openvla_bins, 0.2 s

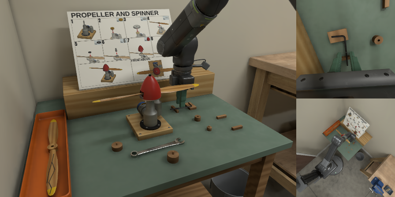R 127 15 823, 1 91 42, 25 40 -88, 21. Base. Camera 396, -1 -91 -42

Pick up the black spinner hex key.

128 136 131 128 128 128 49 128 128 128
